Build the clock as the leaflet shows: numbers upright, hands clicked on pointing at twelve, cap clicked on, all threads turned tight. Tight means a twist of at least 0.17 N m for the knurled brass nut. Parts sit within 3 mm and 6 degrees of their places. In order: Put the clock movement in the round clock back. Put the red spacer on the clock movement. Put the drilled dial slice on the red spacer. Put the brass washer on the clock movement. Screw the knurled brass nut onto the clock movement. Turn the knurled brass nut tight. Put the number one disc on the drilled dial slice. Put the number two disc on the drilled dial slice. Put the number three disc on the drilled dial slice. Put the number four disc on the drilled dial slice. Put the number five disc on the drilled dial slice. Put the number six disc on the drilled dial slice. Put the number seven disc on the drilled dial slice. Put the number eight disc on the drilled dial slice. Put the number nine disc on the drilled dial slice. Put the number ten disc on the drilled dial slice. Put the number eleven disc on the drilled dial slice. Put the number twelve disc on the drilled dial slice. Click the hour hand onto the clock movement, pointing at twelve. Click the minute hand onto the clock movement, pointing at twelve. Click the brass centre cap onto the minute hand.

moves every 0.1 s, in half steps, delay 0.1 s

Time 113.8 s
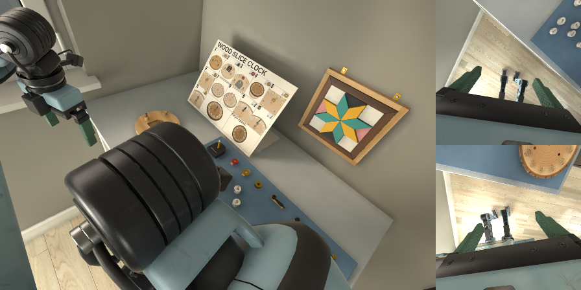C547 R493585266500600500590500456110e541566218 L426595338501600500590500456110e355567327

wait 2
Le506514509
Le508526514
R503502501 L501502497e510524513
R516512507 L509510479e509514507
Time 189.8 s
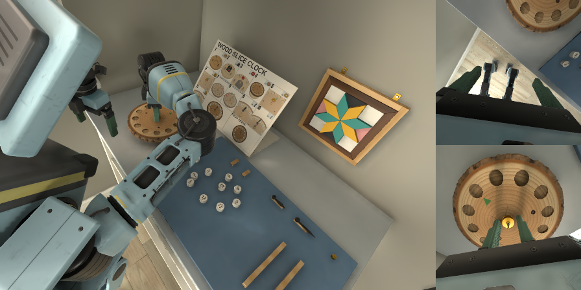C547 R458641410500600500525500403033e499594346 L425615366501600500591500460110e361578404

R500502500500414500500
R500502500500440500500
R500500500500472500500
R500498500500494500466
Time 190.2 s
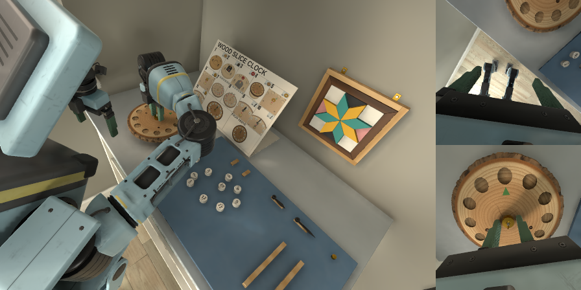C547 R458641410500600500578500437033e499595346 L425615366501600500591500460110e361578404

R500500500
hold
hold
hold
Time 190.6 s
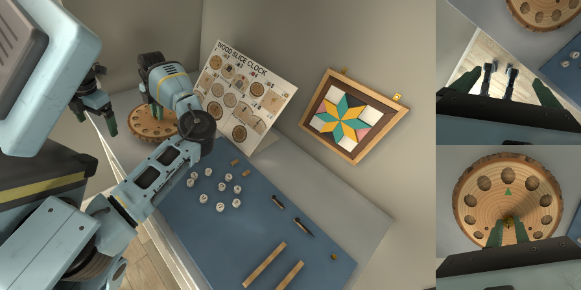C547 R458641410500600500580500439024e499595346 L425615366501600500591500460110e361578404

hold
R500500500500514500500
R500502500500538500500
R500502500500562500500
R500502500500582500500
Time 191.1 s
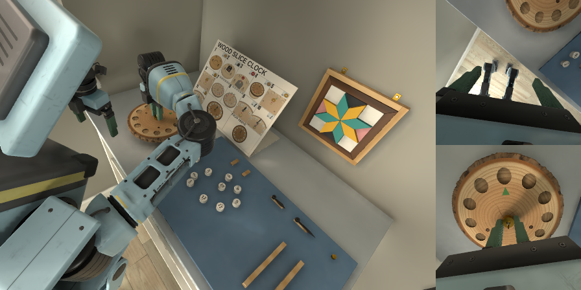C547 R458641410500600500571500429023e499595346 L425615366501600500591500460110e361578404

R500504500500592500500e498490501
R500504500500594500500
R500506500500594500500
R500506500500594500500
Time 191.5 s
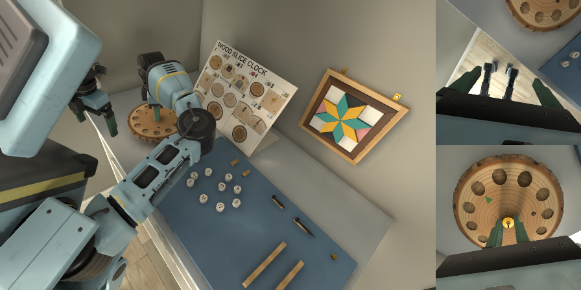C547 R458641410500600500513500401023e499593346 L425615366501600500591500460110e361578404

R500506500498594501500
R500508500498596501500
R500508500500586500500
R500508500500568500500
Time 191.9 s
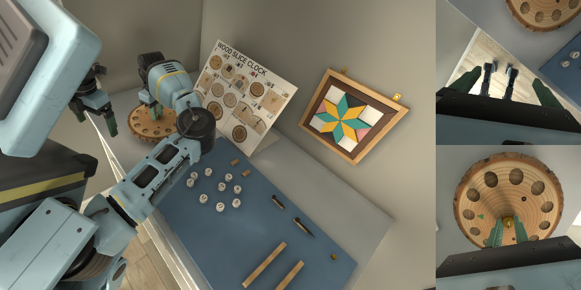C547 R458641410500600500445500416023e499592345 L425615366501600500591500460110e361578404

R501508502500556500500
R501508502500554500500e499490498
R501508502500552500500
R501510502500552500500
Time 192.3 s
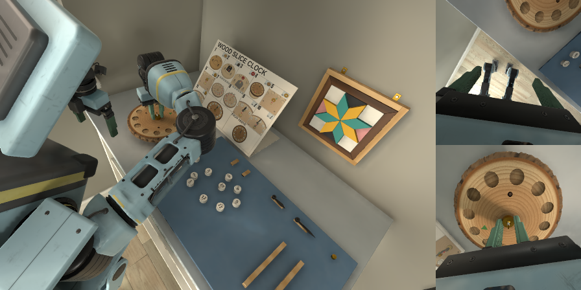C547 R458641410500600500413500450023e499591345 L425615366501600500591500460110e361578404

R501510502500552500500
R501510502500552500500
R501508502500554500500
R501508502498554501500
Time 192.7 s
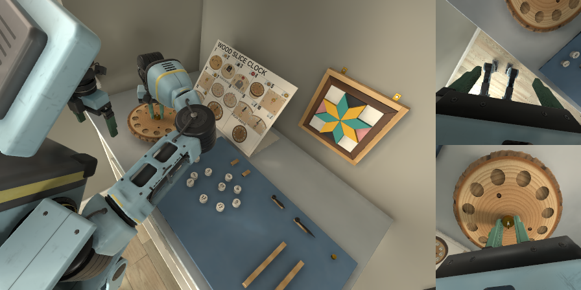C547 R457641410500600501401500486024e499590345 L425615366501600500591500460110e360578404

R502508499498552501500
R502506499500552500500
R500506500500554500500
R500504500500554500500
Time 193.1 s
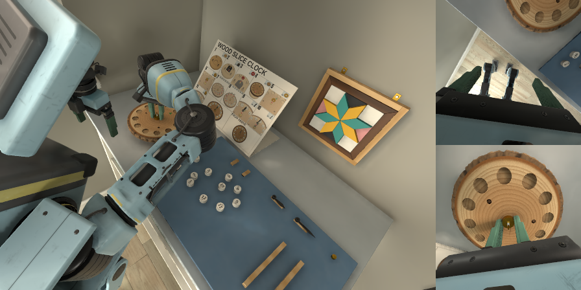C547 R458641410500600500403500525024e499589345 L425615366501600500591500460110e360578404

R500504500500554500500
R500504500500552500500
R500504500500540500500
R500504500500520500500
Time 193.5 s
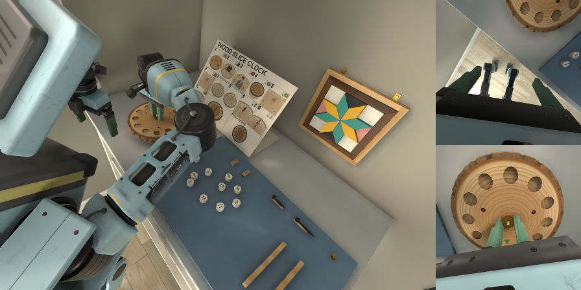C547 R458642411500600501420500560024e498588345 L425615366501600500591500460110e360578404

hold
hold
hold
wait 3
R499504498499514503500
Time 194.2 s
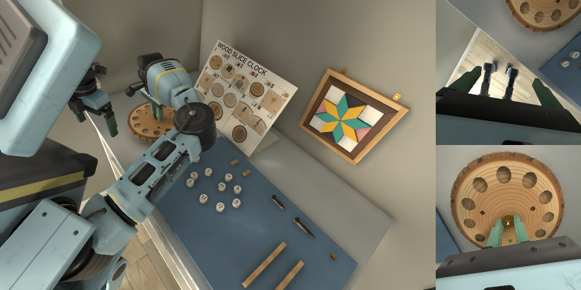C547 R458642411501600501426500567023e498588345 L425615366501600500591500460110e360578404

R499506498499528503500
R499506498500534500500e499494498
R499506498500536500500
R497506499498536501500
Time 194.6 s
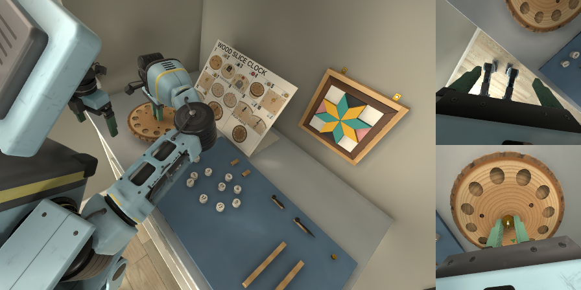C547 R458642411500600501438499578024e498587344 L425615366501600500591500460110e361578404

R497506499498534501500
R497506499500520500500
hold
hold
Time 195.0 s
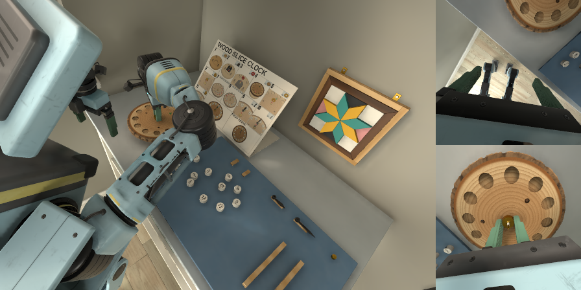C547 R458642410501600501456500590024e498586344 L425615366501600500591500460110e361578404

hold
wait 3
R498506501499514503500
R498506501499528503500
R498506501500534500500
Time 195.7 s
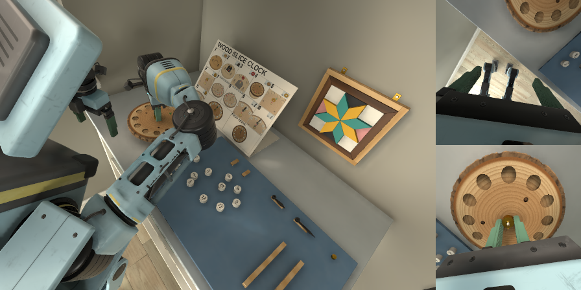C547 R458642411500600500463500593024e498586344 L425615366501600500591500460110e361578404

R497506499500534500500
R496506500501534502500
R496506500501532502500
R498506501500520500500
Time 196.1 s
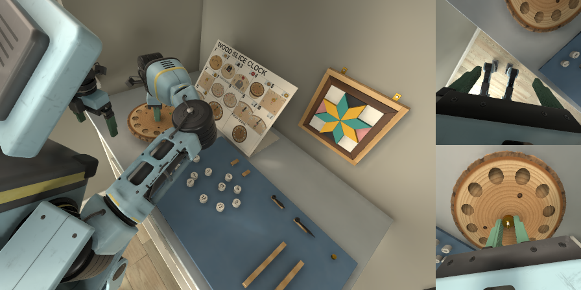C547 R458642410501600500488500599024e498586344 L425615366501600500591500460110e361578404

hold
hold
hold
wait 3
R498506501501514502500
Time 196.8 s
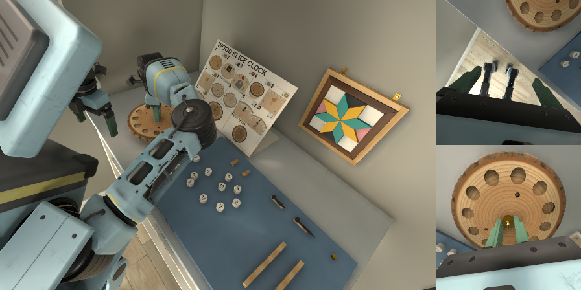C547 R458642410501600500494500600023e498585344 L425615366501600500591500460110e361578404

R498506501501526502500
R498506501500520500500
R498506501500508500500
hold
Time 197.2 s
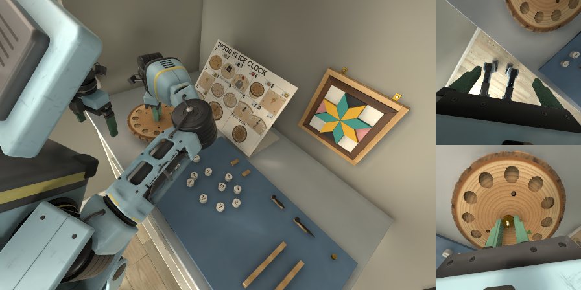C547 R458642410501600500506500600023e498585344 L425615366501600500591500460110e361578404

hold
R498506501500514500500
R498506501500526500500
R496506501501520502500
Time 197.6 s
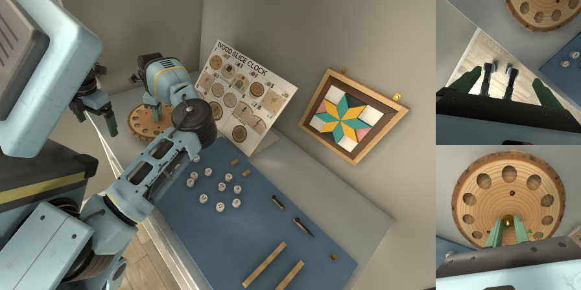C547 R458642410501600500513500599024e498585344 L425615366501600500591500460110e361578404

hold
hold
R496506501500516500500
R496506501500528500500e494492502
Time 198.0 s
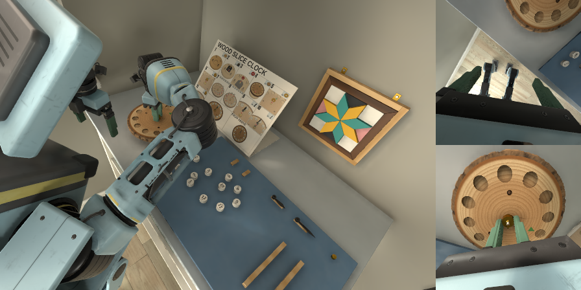C547 R458642410501600500521500598024e498585344 L425615366501600500591500460110e361578404

R494506502501520502500
R495506504501508502500
hold
hold
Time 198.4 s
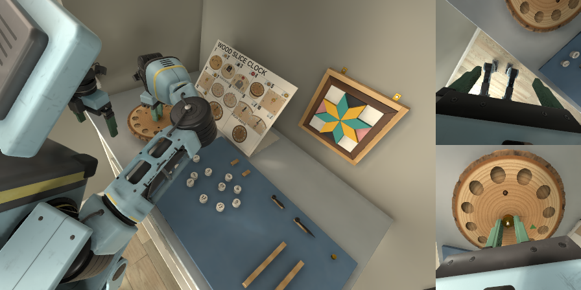C547 R458642410501600500533500595024e497583344 L425615366501600500591500460110e361578404

R497506503500514500500
R497506503500526500500
R497506503501520502500
hold
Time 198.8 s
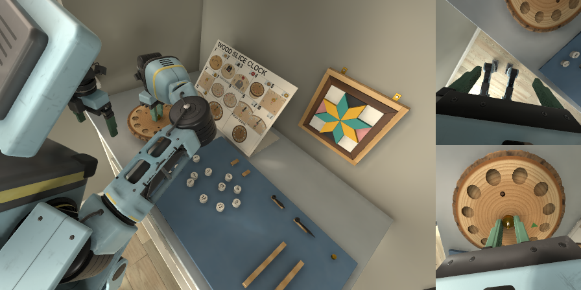C547 R458642410501600500543500590024e497583344 L425615366501600500591500460110e360578404

hold
R499502503
R499498503500500500510
hold
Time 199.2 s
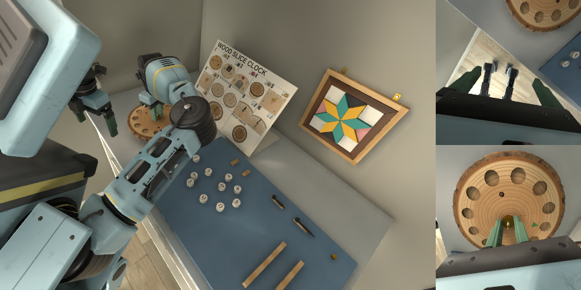C547 R458642410500600500545500590024e497583344 L425615366501600500591500460110e360578404

hold
hold
R500494500
R500466500
R503438492500494500500
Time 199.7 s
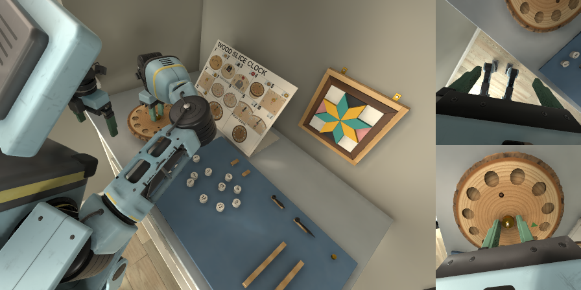C547 R458641411500600500545500589034e497583344 L425615366501600500591500460110e360578404

R522442459500472500500
R545462422500448500500
R559484399500432500500
R562498391500426500500
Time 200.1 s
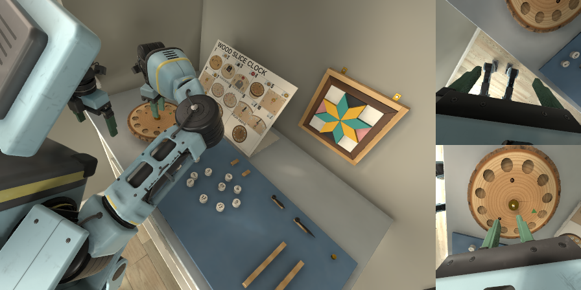C547 R462630402500600500526500597034e503578336 L425615366501600500591499460110e360578404

R565506388500424500500e581518401
R567506386498422501500e575520391
R567506386498422501500e564528391
R565506386498422501500e554530386
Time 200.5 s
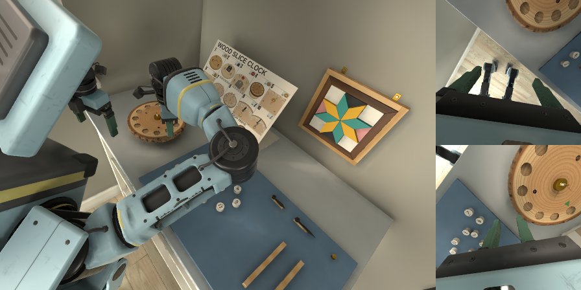C547 R476630378500600501470499595034e521581315 L425615366501600500591499460110e360578404

R565508386497422499500
R562512390497426499500
R550532409498438501500
R538552433500454500500
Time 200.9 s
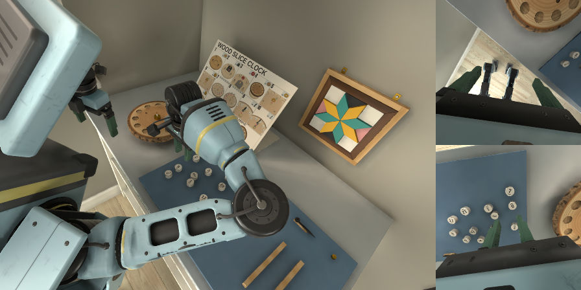C547 R490631354500600500423500564034e531589290 L425615366501600500591499460110e360578404

R523560461499472498500
R510552483497488499500
R502530495498496501500
R500510500
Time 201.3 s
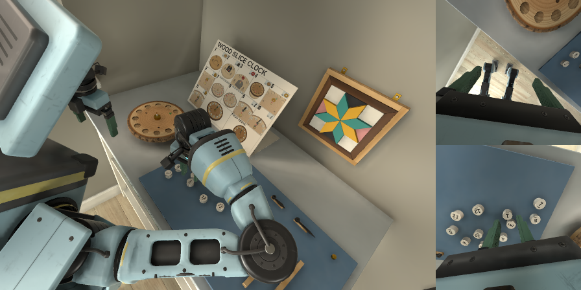C547 R496643344500600500410500545034e533597278 L425615366501600500591499460110e360578404

hold
R500500500
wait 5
R500502500
hold
hold
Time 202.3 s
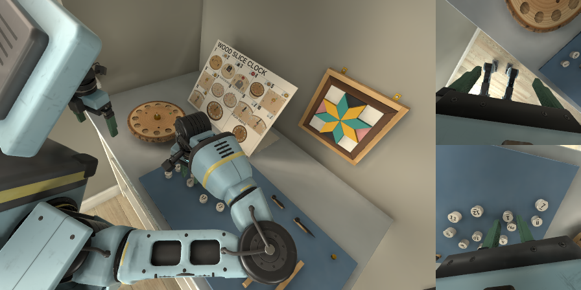C547 R496644344500600500410500544034e533598277 L425615366501600500591500460110e361578404

hold
R502514499
R502526499
R502530499
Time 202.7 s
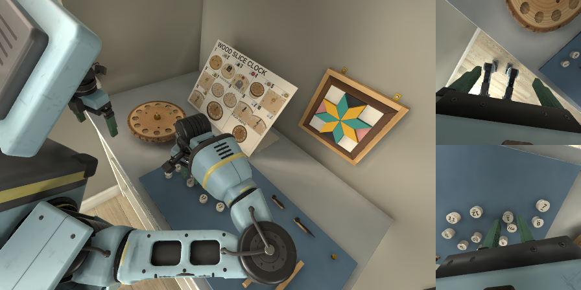C547 R496646344500600500410500544034e534598277 L425615366501600500591500460110e361578404

R500524500
R499514498
R500504500500500500466
R500500500
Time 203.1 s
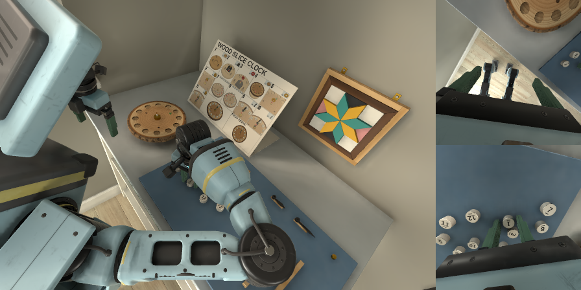C547 R496650344500600500410500544034e534600277 L425615366501600500591500460110e361578404

hold
hold
R500496500
R500480500
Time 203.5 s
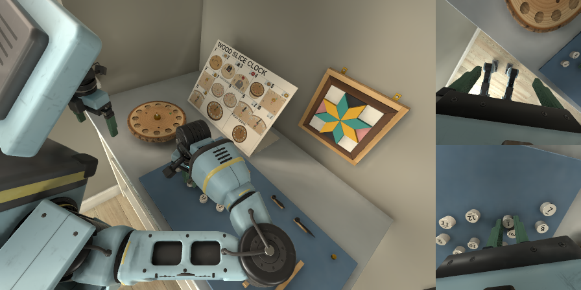C547 R496650344500600500410500544022e534600277 L425615366501600500591500460110e361578404

R500460504e497480508
R493436526500504500500e495466532
R486422553500506500500e491456564
R476444587499510498500e486456594
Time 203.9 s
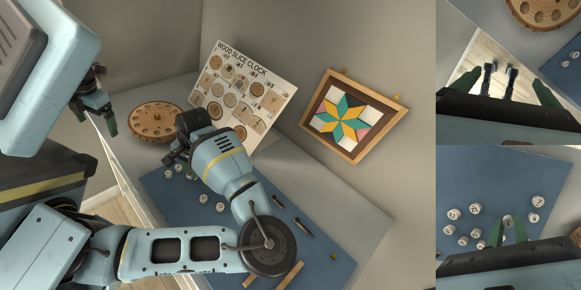C547 R495640348500600500411500546022e533596279 L425616366501600500591500460110e361578404

R470476615500514500500e477464615
R468494627500516500500e465472624
R467498629502516499500
R467500629502516499500
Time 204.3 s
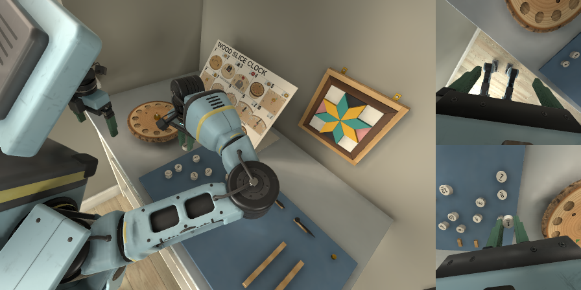C547 R489634372500600499416500555022e528588303 L425616366500600500591500460110e361578404

R466498627502514499500
R466498627502516499500
R469500624502516499500
R475512600502512499500
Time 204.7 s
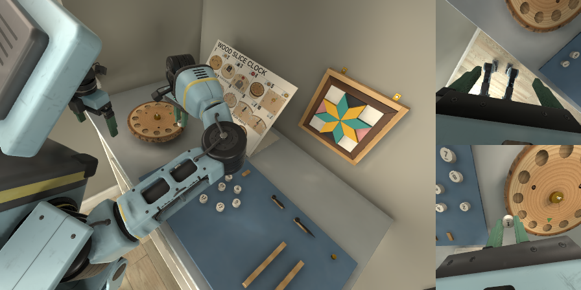C547 R481633400500600499423500564022e515586327 L425615366501600500591500460110e361578404

R483522571502508499500
R493524537
R500520511502502499500
R503512501
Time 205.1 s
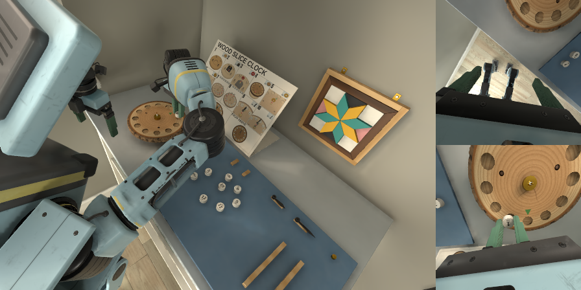C547 R478637412500600499427500568022e504588340 L425615366501600500591500460110e361578404

hold
hold
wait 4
R499504503500496500500
R500506504500492500500
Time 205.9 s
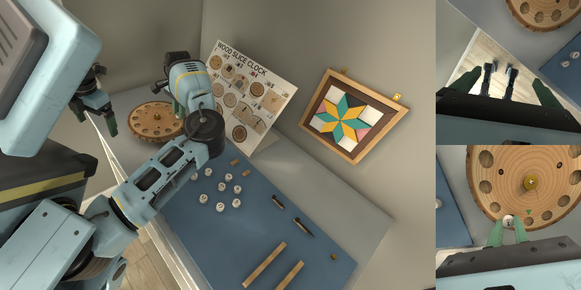C547 R478638412500600500427500568022e504589340 L425615366501600500591500460110e361578404

R500508506500492500500
R500508506500492500500
R500510504
R499510503
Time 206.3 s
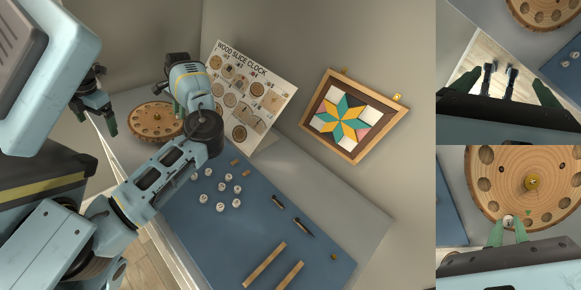C547 R478640414500600500423500564022e504590341 L425615366501600500591500460110e361578404

R500510500
R500510500
R500508500
hold
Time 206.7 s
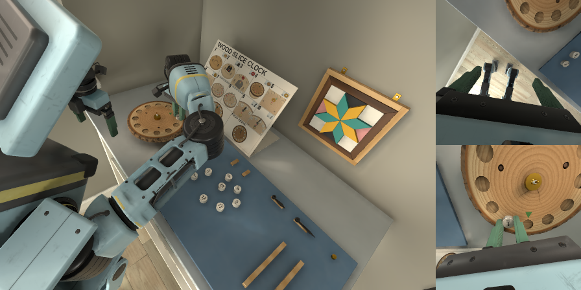C547 R478642414500600500423500563022e504591341 L425615366501600500591500460110e361578404

hold
R500504500500500500510
R500504500500500500509
hold
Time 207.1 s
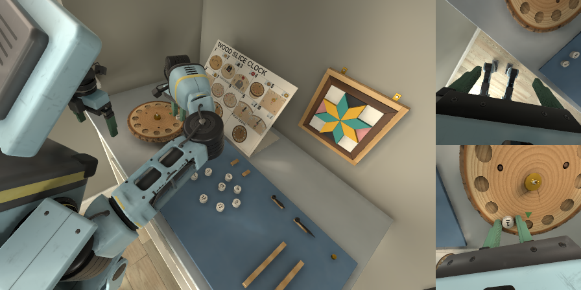C547 R478642414500600500423500563032e504591341 L425615366501600500592500460110e361578404

hold
R500492500
R500476500
R508464482500484500503e510478483
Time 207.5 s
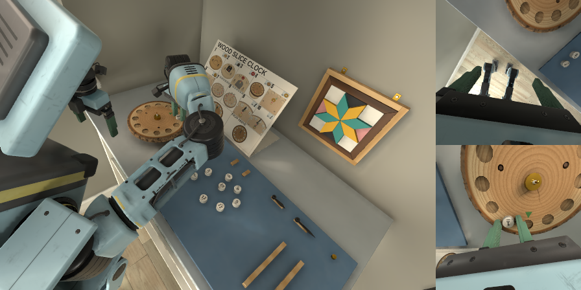C547 R478641414500600500423500563031e504591341 L425615366501600500591500460110e361578404

R523466450500460500500e539478457
R539480420500438500500
R545494407500426500500
R547506402500420500500
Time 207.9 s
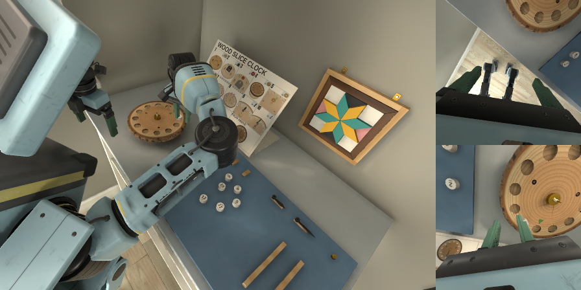C547 R484635402501600500406500534034e511587333 L425615366501600500591499460110e360578404

R548506399498418501500
R548510397498418501500
R546512400498420501500e546518404
R539524418498434501500e534518418
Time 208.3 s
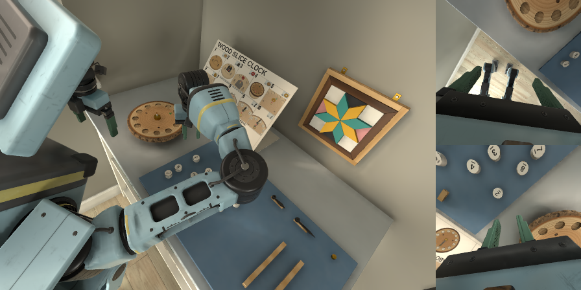C547 R494637380500600501404500473034e525591313 L425615366501600500591499460110e360578404

R523544450498460501500
R511544479498482501500
R504522494500494500500
hold
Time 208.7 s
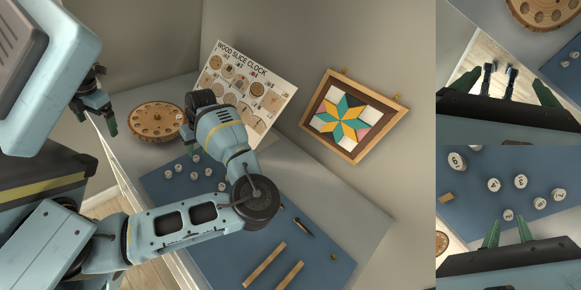C547 R499644370500600500414500449034e530596300 L425615366501600500592499460110e360578404

R500500500
hold
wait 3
R500512500
R501526497
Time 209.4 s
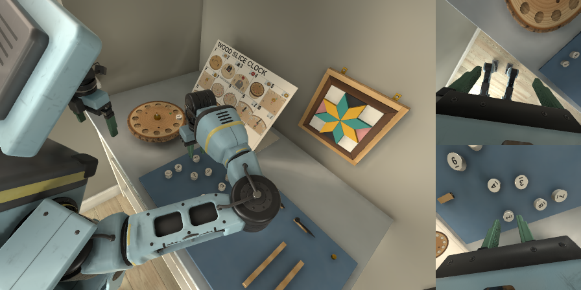C547 R499644370500600500414500449034e531596300 L425615366501600500591500460110e361578404

R501530497
R502526499
R500514500
R500504500500500500465
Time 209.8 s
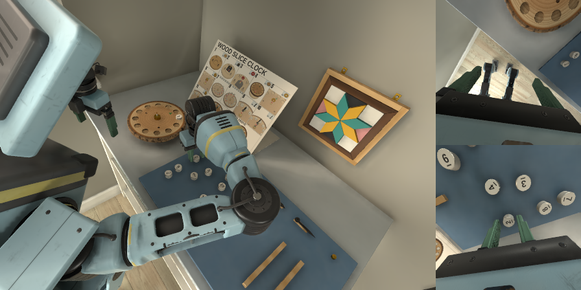C547 R499650370500600500414500449034e531598299 L425615366501600500591500460110e361578404

hold
hold
hold
R500496500
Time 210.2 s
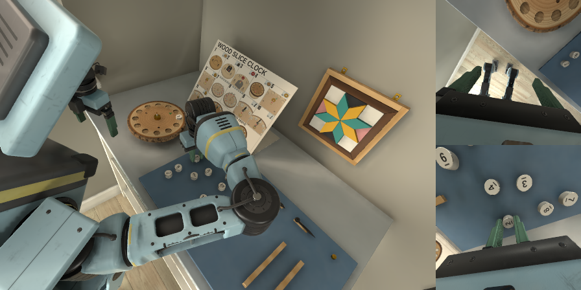C547 R499650370500600500414500449023e531599299 L425615366501600500591500460110e361578404

R500480500
R497460503
R487436520
R471422541e477456550
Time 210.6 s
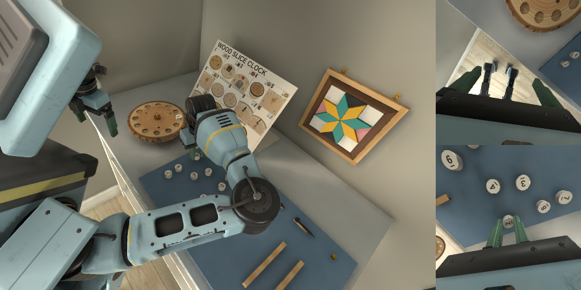C547 R499646370500600500414500449022e531597300 L425615366501600500591500460110e361578404

R453442570499498498500
R438474593
R431492603
R434498599
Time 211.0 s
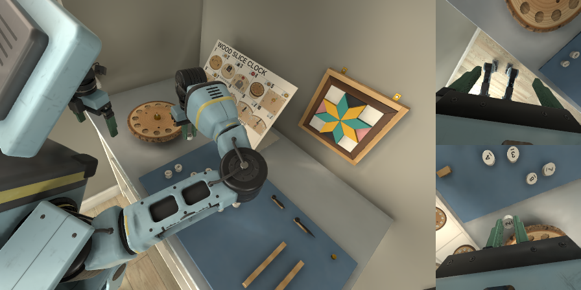C547 R489634384500600500415500448022e523590316 L425615366501600500591500460110e361578404

R448510581
R463520558
R482522531
R496518510501498502500
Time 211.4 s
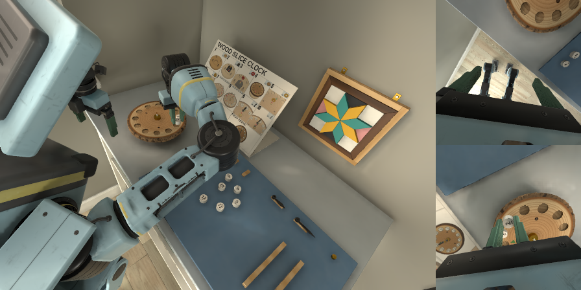C547 R478636402501600500415500448022e512590333 L425615366501600500592500460110e361578404

R500510500
R502504499500500500500
hold
R500500500
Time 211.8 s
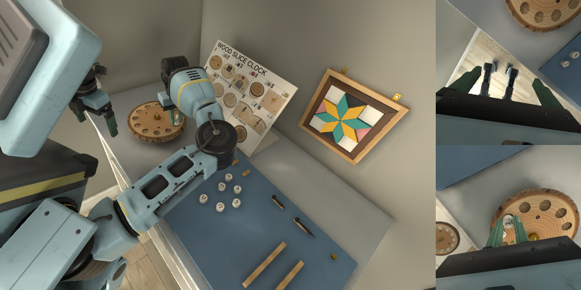C547 R477638403500600500415500448022e511591334 L425615366501600500591500460110e361578404

hold
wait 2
R500504500
R500510500
R500512500
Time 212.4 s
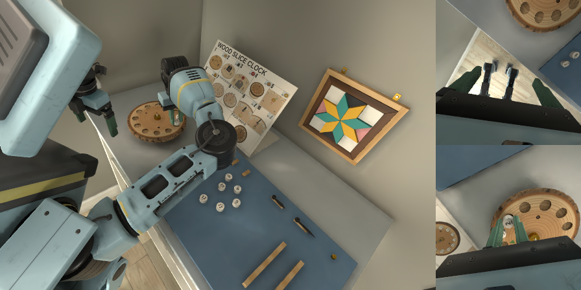C547 R477638403500600500415500448022e511591334 L425615366501600500591500460110e361578404

R500512500
R500512500e501496497
R500512500e501498497
hold
